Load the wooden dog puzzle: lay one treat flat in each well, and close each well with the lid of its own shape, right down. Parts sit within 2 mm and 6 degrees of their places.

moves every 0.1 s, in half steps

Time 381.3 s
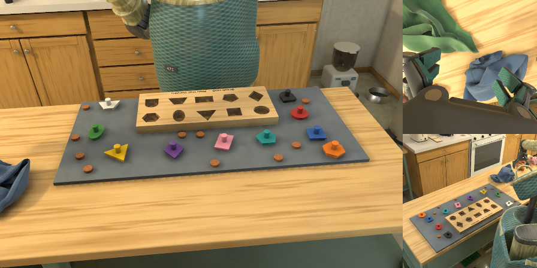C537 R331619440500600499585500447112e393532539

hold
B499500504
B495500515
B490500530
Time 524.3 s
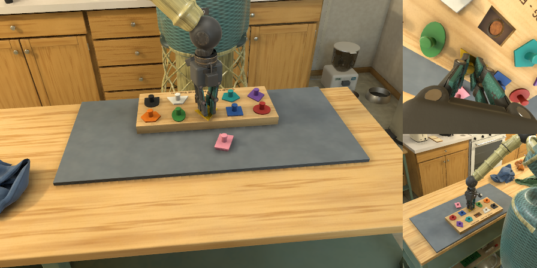C537 R498643474500600500593500537014e413507505

hold
R501500502500500500522
hold
hold
hold
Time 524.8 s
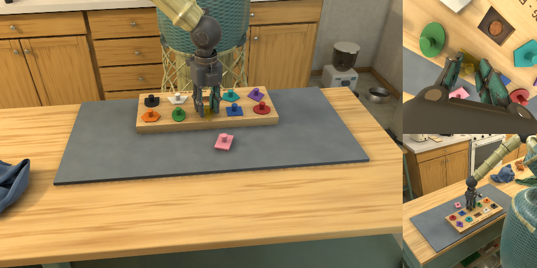C537 R499643475500600500593500537037e413507505

hold
hold
R503484493
R507468484500496500500
R522464454500488500500
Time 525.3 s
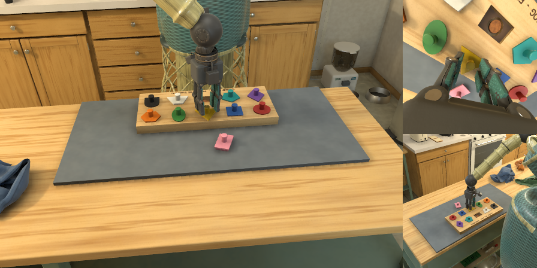C537 R499639473500600500593500538036e412506506

R536472425500480500514e511528479
R542490407500478500500e522546466
R545508403500476500500e532556460
R546518405499476498500e541560459
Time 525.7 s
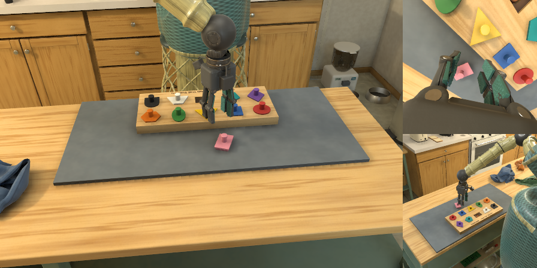C537 R507636455500600501586500552050e417514500

R543522412497476499500e543560463
R532520429497482499500e535546472
R523516453497490499500e525534480
R510508478e513516490
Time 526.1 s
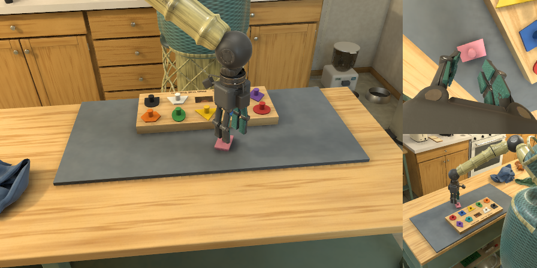C537 R514640440500600500578500563050e424525494

Re505504497
hold
R500500500500500500500
R500500500
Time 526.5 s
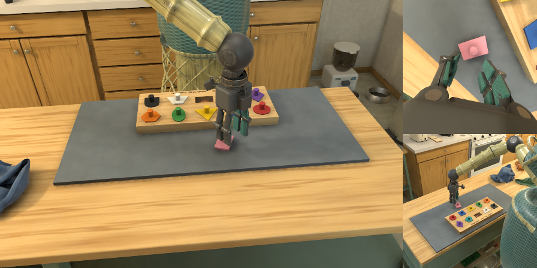C537 R515641439500600500578500563050e425525493

R498502504500500500486
R485518521
R470534536
R475534532
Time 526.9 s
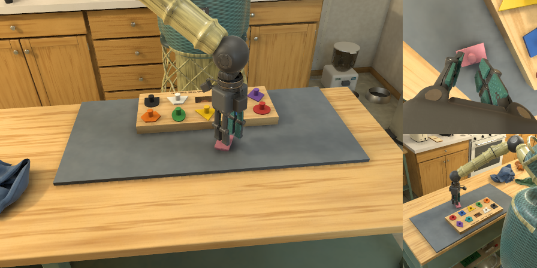C537 R512645443500600500578500563036e422525494

R489522516
R498512504
hold
hold
